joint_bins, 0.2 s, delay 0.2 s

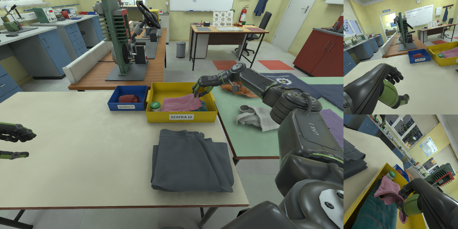R joints 79 57 -79 46 142 -68 -89, 600 -411 120, 30 25 -92, 43 83 36, 3, tips 16 40 123, 22 58 126, 4 58 126, -13 52 122, -28 54 109. L joints 59 79 -48 117 87 -47 37, 478 257 209, 13 -48 -87, -97 11 -20, 42, tips 15 -18 125, 21 -75 126, 4 -75 125, -13 -76 122, -28 -78 109. Torso joints 336. Base. Head -24 42. Camera 98 -34 531, 68 -30 -67, -41 -91 0

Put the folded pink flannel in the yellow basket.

127 128 128 128 128 128 127 0 128 128 128 128 128 128 128 128 128 128 128 128 128 128 128 128 128 128 128 128 128 128 111 128 128 128 128 128 128 128 128 128 128 128 128 128 128 128 128 128 128 128 128 128
